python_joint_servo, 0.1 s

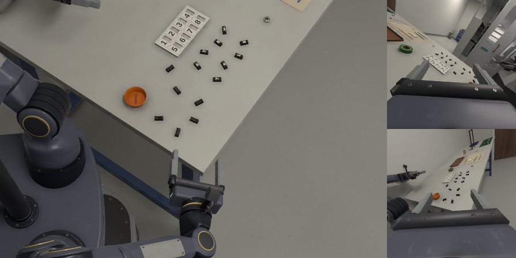R joints -8 17 -4 114 72 62 72, 422 0 175, 12 97 -21, 94 -18 -29, 95. L joints -16 -43 -84 107 38 70 88, 219 512 161, 95 -29 -9, -23 -89 39, 110. Torso joints 353. Camera 334 -587 1535, 6 44 -90, 99 -10 2
right.servo_j([-0.137, 0.303, -0.068, 1.986, 1.260, 1.077, 1.252])
right.gripper.move(0.095)
left.servo_j([-0.286, -0.750, -1.461, 1.873, 0.671, 1.225, 1.545])
left.gripper.move(0.110)
torso.move(0.353)

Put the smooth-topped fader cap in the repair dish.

right.servo_j([-0.288, 0.285, -0.011, 2.035, 1.291, 0.794, 1.327])
right.gripper.move(0.069)
